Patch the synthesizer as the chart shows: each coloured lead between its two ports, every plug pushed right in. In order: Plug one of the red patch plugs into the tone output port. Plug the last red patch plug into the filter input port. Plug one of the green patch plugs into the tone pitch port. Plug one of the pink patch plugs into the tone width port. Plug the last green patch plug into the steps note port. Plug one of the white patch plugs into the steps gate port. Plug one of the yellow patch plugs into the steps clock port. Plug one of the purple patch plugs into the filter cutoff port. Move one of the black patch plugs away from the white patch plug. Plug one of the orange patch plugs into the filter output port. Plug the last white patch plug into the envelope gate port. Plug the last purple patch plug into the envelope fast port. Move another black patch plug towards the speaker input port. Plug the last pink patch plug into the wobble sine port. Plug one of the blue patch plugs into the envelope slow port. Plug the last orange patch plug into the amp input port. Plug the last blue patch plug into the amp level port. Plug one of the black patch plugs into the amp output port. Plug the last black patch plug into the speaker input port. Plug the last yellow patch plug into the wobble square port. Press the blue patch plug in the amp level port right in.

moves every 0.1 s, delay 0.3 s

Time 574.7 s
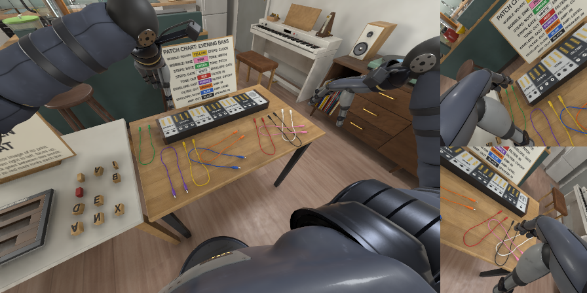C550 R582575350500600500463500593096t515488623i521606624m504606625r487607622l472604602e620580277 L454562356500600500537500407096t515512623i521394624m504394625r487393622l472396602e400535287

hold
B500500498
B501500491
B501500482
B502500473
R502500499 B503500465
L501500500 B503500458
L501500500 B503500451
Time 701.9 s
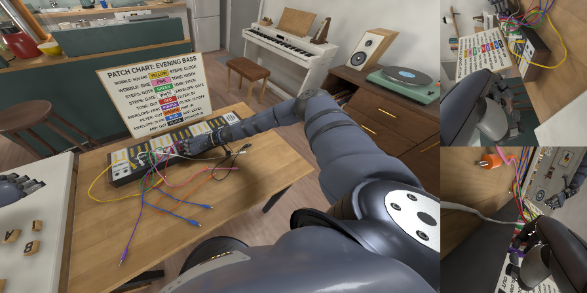C550 R454633363424538553442499418000t516536605i518556608m507545563r490543556l478542551e561562340 L350606298462570560415500447010t517471607i517435607m506457574r490460566l479460559e367562183

R502499498t500496501i499503500
R506498496t500493501i499507500m500499505r500498503l500498504
R513495491501499501500t500496500i499505499m500499506r500497504l500499503
R521493487501497501500t501498500m500500506r500499505l501498506
R530491488502491502500t500492501i499509500m499500506r500499503l501500503
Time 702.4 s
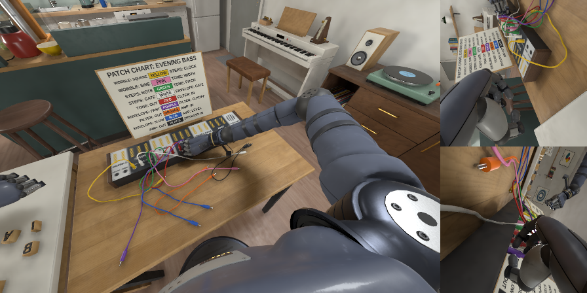C550 R456633362424538553442500418008t516530606i518562608m507545564r490542557l478541552e563561339 L350606298462570560415500447010t517471607i517435607m506457574r490460566l479460559e367562182

R537490491504484502500t498486504i497517506m499500505l500500503e518481496
R543491497505478499500t497484511i498521515r500500502l500500502e516481496
R549494502505474494500t498486513m500500502r500500502e512481496
R552497506505475487500r500500502e510482497
R552498509505477482500i500501501r500500502l500500501e508484497
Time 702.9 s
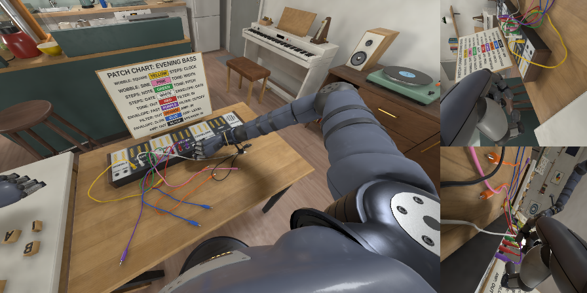C550 R472628356414534538461504408032t515516612i515582616m506544573r490540562l478540557e574554337 L350606298462570560415500447010t517471607i517435607m506457574r490460566l479460559e367562183

R549500509504479478500r500500502e502486499
R545500510504482475500r500500502e499487500
R540501510504484474500t501498500l501499501e496490501
R537502509504486473500t500498500e494494502
R534503508504487472500e489495504
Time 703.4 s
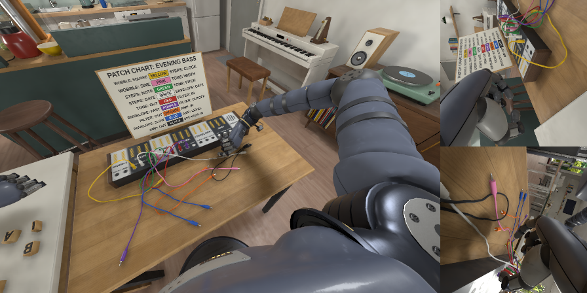C550 R500628358420560506506517402044t514507621i515588622m506544574r490540565l478540559e578546335 L350606298462570560415500447010t517471607i517435607m506457574r490460566l479460559e367562182

R530503508505488472500e486499506
R526503508505489471500e485504506
R525504507505490471500e483507507
R522505506505490471500e481506506
R520505505506490471500t499500500e476503507
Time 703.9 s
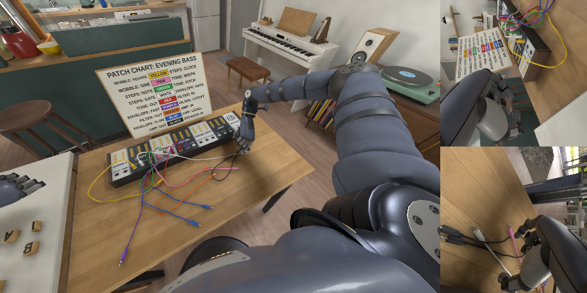C550 R520631362460592497537513408046t514505621i515588622m506544574r490540566l479539560e573545337 L350606298462570560415500447010t517471607i517435607m506457574r490460566l479460559e367562183

R518506505507490472500
R516507504507491472500t501500500
R514508504507492473500
R512510503507492475500
R509511502506495481500e480516502 Le500501500
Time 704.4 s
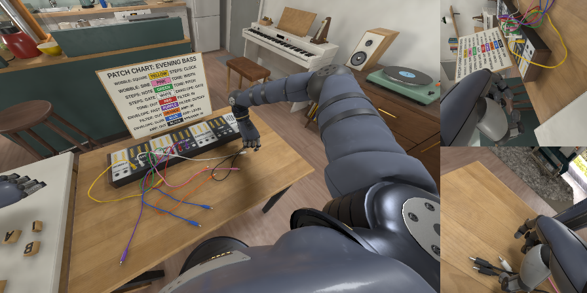C550 R533635365512599505557497418046t514506621i515588622m506544574r490540566l479539560e560547340 L350606298462570560415500447010t517471607i517435607m506457574r490460566l479460559e367562183

R506510502504498488500e488517501
R504505501502500494500e495509500
Re499503500
hold
hold
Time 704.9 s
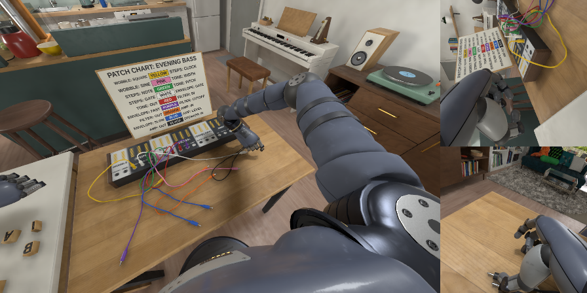C550 R538639367540590515560486421046t515506621i515588622m506544574r490540566l479539560e550552341 L350606298462570560415500447010t517471607i517435607m506457574r490460566l479460559e367562182

R501505499500499500500
R502509499
R502511499
R501511499
R500510496500504500500
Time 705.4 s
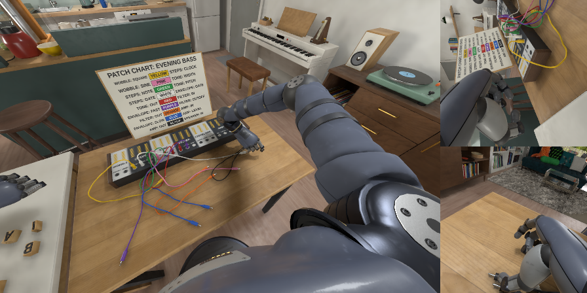C550 R539641367540590515561486422046t515506621i515588622m506544574r490540566l479539560e550554341 L350606298462570560415500447010t517471607i517435607m506457574r490460566l479460559e367562182

R499509493501509500500t499501498i500497496
R499508491502512500500t499504499i500496500
R499506490503514500500t500509498i501493500m500500498r500500498l500500498
R500506490504515502500t500509498i500493500m500500497r500500497
R501507491504514503500t499507498i500494499m500500497r500500497l500500497
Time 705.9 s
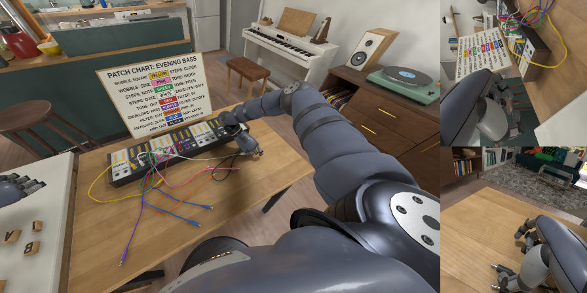C550 R539646364542590512551487415043t515507620i515585620m506544574r490540566l479539560e550558341 L350606298462570560415500447010t517471607i517435607m506457574r490460566l479460559e367562183

R501508494504511503500t498505499i500496499m500500497r500500497
R501509497504508503500t498504500i501497500m500500497r500501498l500501498
R502509499503504502500t497504500i501496500m500500497r500501498l500501498
R502511501502501503500t497504500i500496500
R502511503t497504499
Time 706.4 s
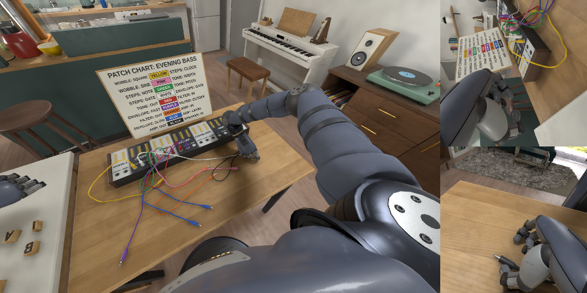C550 R538648361541591511531497405029t519517618i516577620m506544570r490540562l479539556e555559341 L350606298462570560415500447010t517471607i517435607m506457574r490460566l479460559e367562183

R501511505t499506497i500492495
R501511506t499505495i500492494m500500501r500500501l500500501
R501510506t498503494i500491492m500500504r500500502l501499502
R501507504t498504491i498511503m500500506r500499505l500499504
R500504503t499511492i500502499m500500502r500500502l500500502
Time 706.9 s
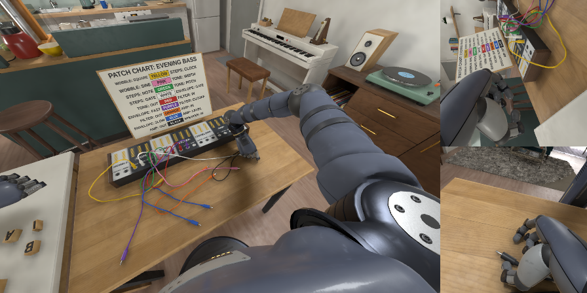C550 R538649362539591512530500405018t519524614i517571615m506544568r490541561l478540555e555559341 L350606298462570560415500447010t517471607i517435607m506457574r490460566l479460559e367562183

R499503503t500512493i500498493m500500497r499500498l500501498
R500505503t500499500i501494494m500500502r500500502l500500501
R500502503r500500502
Ri500498501
Rm500500501r500500502
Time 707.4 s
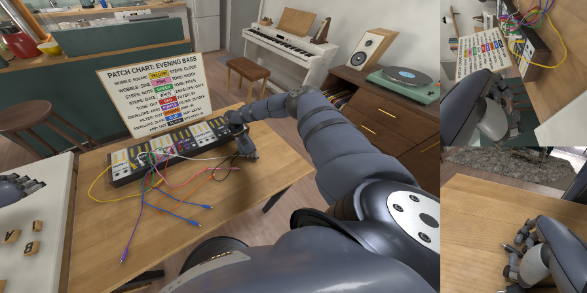C550 R538651363539591512530500405006t518535604i517567606m506544571r490540563l479540557e554560341 L350606298462570560415500447010t517471607i517435607m506457574r490460566l479460559e367562182

hold
Rr500500502
hold
Rt500504500i500496500
R500503501500503500500t500505500i501495500r499500500
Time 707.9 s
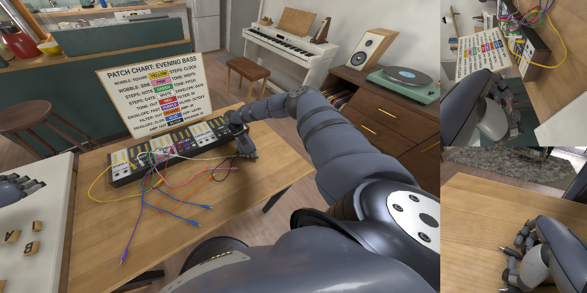C550 R538651364538592512530500405011t518528606i517566608m506544574r490540566l478539559e554560341 L350606298462570560415500447010t517471607i517435607m506457574r490460566l479460559e367562183

R501505501500506499500
R501505500500505499500i501495500
Rt500502500i500495500r500500501
R500505501i500495500
Rt500499500i500499500
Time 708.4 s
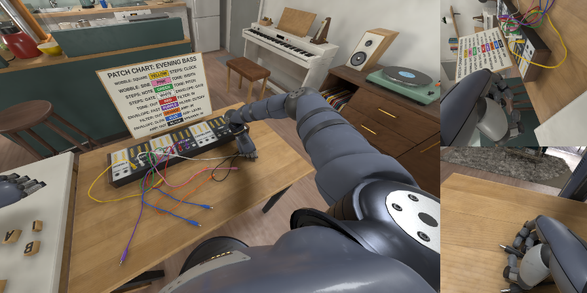C550 R538651364539592509525500403004t518533607i518560608m506543574r489540565l478539559e554561341 L350606298462570560415500447010t517471607i517435607m506457574r490460566l479460559e367562183

Rt500505497i501494497m500500499r501500500l501500499
R500504501t501512493i502488492m500500497r500500498l501500497
R500501501t502517490i503484489r500500497
R500496501i503486490m500500497r500500497l501500497
R500487500t502515493i503485492m500500497r500500497
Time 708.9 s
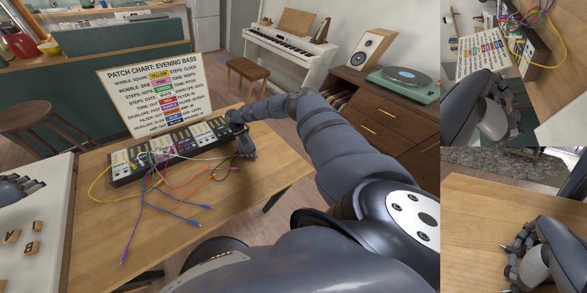C550 R538651364539592509524500403000t517535605i519556607m506543573r490540563l479539558e554561341 L350606298462570560415500447010t517471607i517435607m506457574r490460566l479460559e367562183

R500480500t502510495i502489494m500500497r500500497l501501498
R500480500t501506497i501492496m500500497r500501497l500500498
R500485500m500500497l500500498
R500492500500500500500m500500497r500501498l500500498
Rm500500497r500501498l500501498
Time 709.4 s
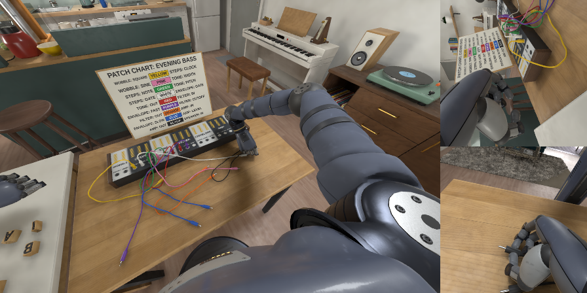C550 R538644364539591510524500403000t517535606i519556608m506544568r490541559l479540554e556557341 L350606298462570560415500447010t517471607i517435607m506457574r490460566l479460559e367562183

hold
Rm500501498r499501499l500501499
hold
R502500500
R509498500500499500500
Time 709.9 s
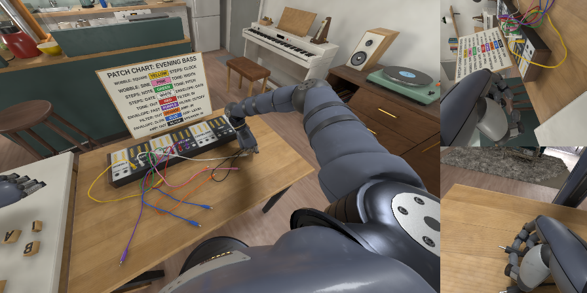C550 R538642364539591510524500403000t517535605i519556608m506544564r490542556l478541551e557556341 L350606298462570560415500447010t517471607i517435607m506457574r490460566l479460559e367562183

R518495500500498500500
R532495501500496500500
R544497501500495500500
R550502501500495500500
R551507501500495500500e535503488
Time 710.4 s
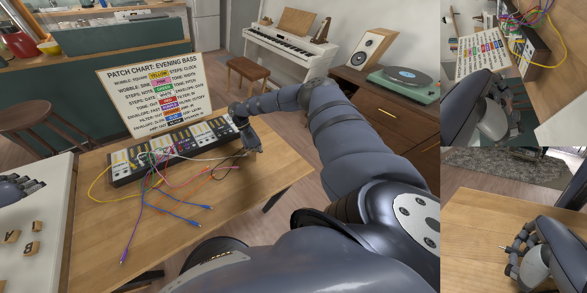C550 R546641364539591511528500404000t517535605i519556608m506545563r490542556l478541551e564553340 L350606298462570560415500447010t517471607i517435607m506457574r490460566l479460559e367562182

R545512502500496500500e530510488
R537517501500496500500e520511491
R523519501e509511495
R511518500500499499500t502508497i502491495r500501499l500501500e503514497
R503513500500499499500t502507497i502492495m500501499
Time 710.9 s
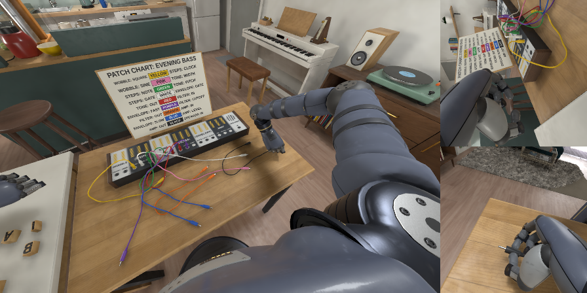C550 R571645365538592514536500407000t517535605i519556608m506545563r490542556l478541551e580555334 L350606298462570560415500447010t517471607i517435607m506457574r490460566l479460559e366562182

R500508500t501505498i501494497
Rt500502499i500498499m500499500r500499500
R500502500t499499500i499501500m500499501l500499500
Rt499498500i499502500
Rt500496501i499503500
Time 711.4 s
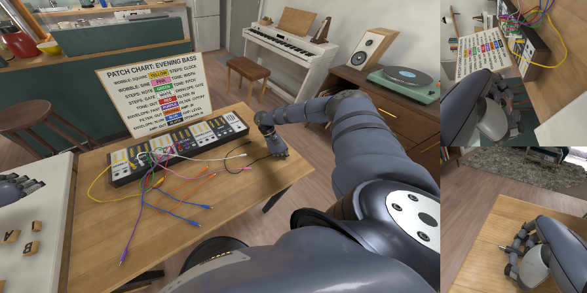C550 R574651365538591515537500407001t518535606i519556608m506545562r490543556l478542551e580559334 L350606298462570560415500447010t517471607i517435607m506457574r490460566l479460559e367562183

Rt500495501i499504500
Rt500491502i499511501m500499505r500498503l501499504
Rt499490503i498512501m500499507r500499506l501499503
Rt499490503i499511501m500499507r500499505l500500504
Rt499492501i499507500m500500506l501499504
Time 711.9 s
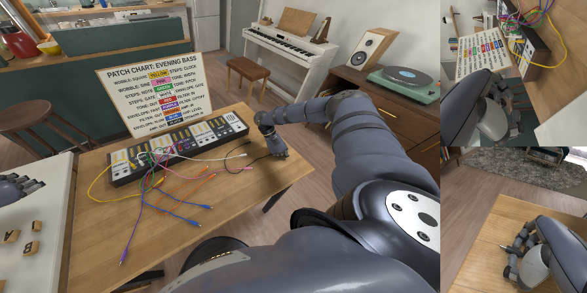C550 R574651365538591515537500407007t518530605i518561607m506544564r490541557l478540552e580559333 L350606298462570560415500447010t517471607i517435607m506457574r490460566l479460559e367562183

Rt499496501r500500505l501499505
Rt499504500i500494499r500500504l501499503
Rt500512497i502487496m500500498r500501500l500501499
Rt501518494i503482493m500500497r500500497l501500497
Rt501515494m500500497r500500497l501501497
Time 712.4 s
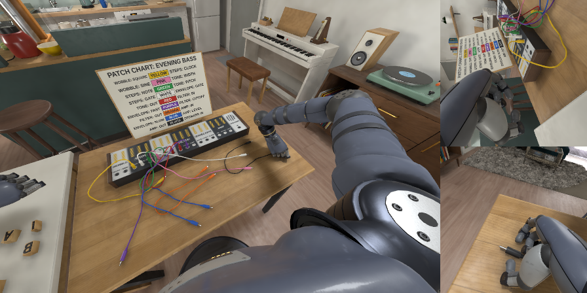C550 R574651365538591515537500407018t518524606i517571607m506543573r490540565l479539559e581559333 L350606298462570560415500447010t517471607i517435607m506457574r490460566l479460559e367562183

Rt499492503i498508505m500500502r500500502l500500502
Rt499489504i498511506m500500502l500500504
R500497500t499487504i498512505m500500502r500500502l500499503
R500493500t499490503m500501502r500500502
R501485500t499497501i499504501
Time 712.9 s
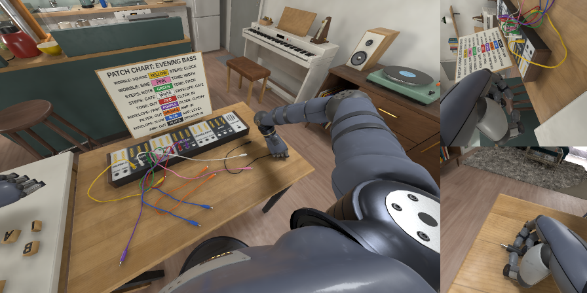C550 R574651365538591515537500407008t518531605i518564606m506543572r490541564l479539558e580559333 L350606298462570560415500447010t517471607i517435607m506457574r490460566l479460559e367562183

R500476500t500504500i501496500m500500501
R500475500i501494499
R500479500t501505499
R500489500t500503499
R500497500
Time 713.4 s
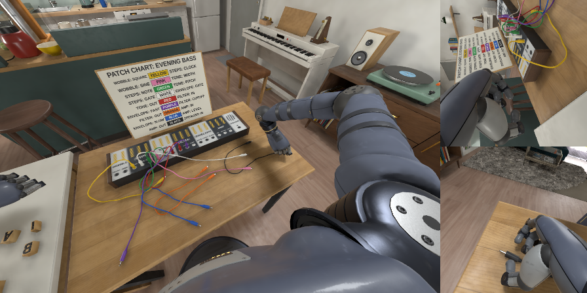C550 R574642365538591515537500407015t517525607i517568609m506544574r490540566l479539559e584554332 L350606298462570560415500447010t517471607i517435607m506457574r490460566l479460559e367562183

R500500500500500500500t499497500i500499500
Rt500500499i501496498m500500499r500500499l500500499
R499499500t500501500i500499500m500500501r500499500l500501500
R492495498500498500500t500503499i500498499m500500499r500500499
R483492495500496500500t500501501i499502501m500500501r500500501l500500501
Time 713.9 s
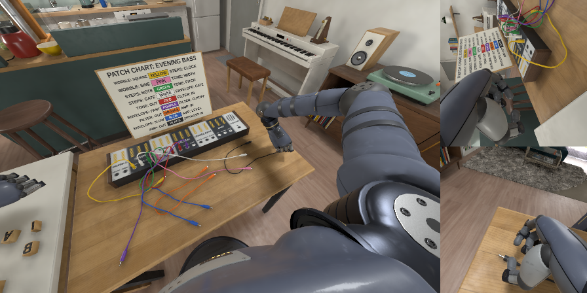C550 R574639365538591515537500407012t517527606i518564607m506543574r490540566l479539559e585553331 L350606298462570560415500447010t517471607i517435607m506457574r490460566l479460559e367562182

R470490492500494500500
R458489489500493500500
R450491487500493500500
R448495486500494500500e469498513
R447497485500494500500
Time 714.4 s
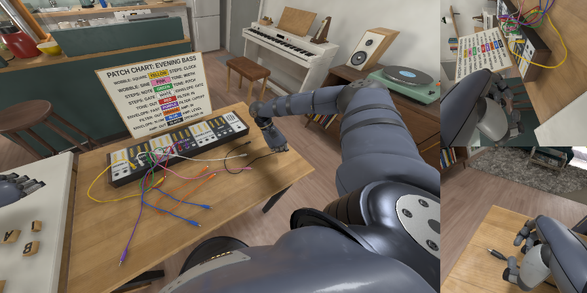C550 R561634362536591518545500411010t517529607i517565608m506543574r490540566l478539560e581551333 L350606298462570560415500447010t517471607i517435607m506457574r490460566l479460559e366562182

R447498485500494500500
R447500486499495500500
R447501486499495501500
R447502486500495501500
R447503486500495500500
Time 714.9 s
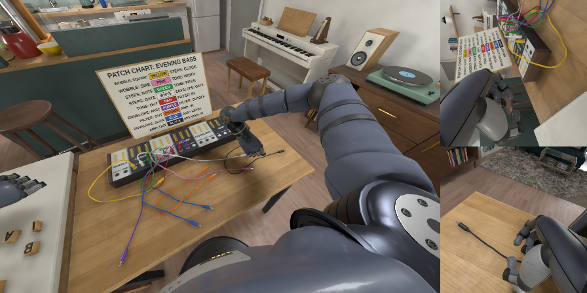C550 R532633354534591522555500417010t517529607i517565608m506543575r490540566l478539560e561553340 L350606298462570560415500447010t517471607i517435607m506457574r490460566l479460559e367562183

R448504485500495500500
R448505486500494501500e451507497
R448507486500494501500
R448508486500494500500
R451512487500493500500
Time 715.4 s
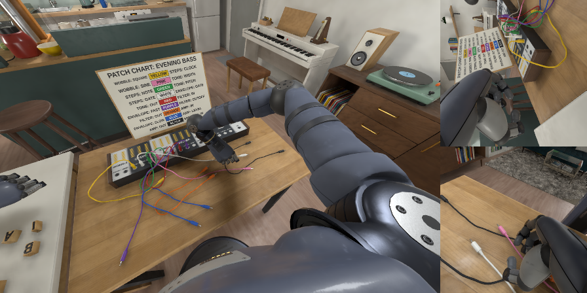C550 R502635346532591525563499423010t517529607i517565608m506543575r490540566l478539560e536557341 L350606298462570560415500447010t517471607i517435607m506457574r490460566l479460559e367562182

R455515488500493501500
R467514491501494501500
R480512494
R492507497500498501500
hold
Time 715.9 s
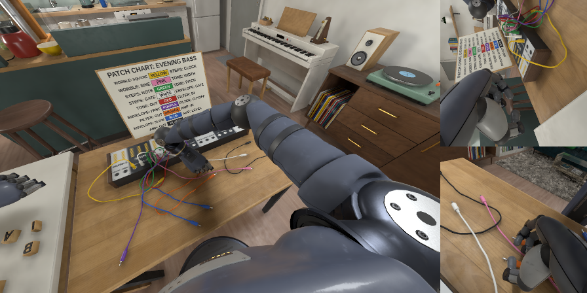C550 R477641340529591529572499430010t517529607i517565608m506543575r490540566l478539560e511564333 L351606298462570560415500447010t517471607i517435607m506457574r490460566l479460559e367562183

R500500501
hold
hold
R505505501500501499500
R509510501
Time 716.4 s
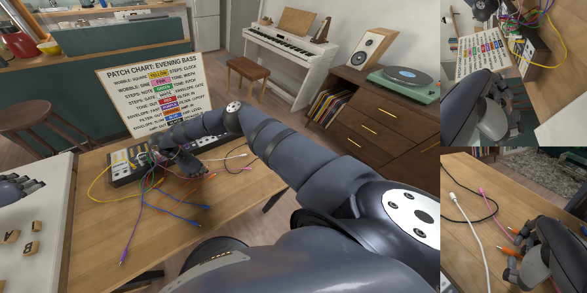C550 R474643339528591530573500432010t517529607i517565608m506543575r490540566l478539560e509566332 L350606298462570560415500447010t517471607i517435607m506457574r490460566l479460559e367562182

R509514501500501500500
R507515500t500505500i500496500
R504513500500501500500i501495500
R501509500i501495500
R500505500i501495500
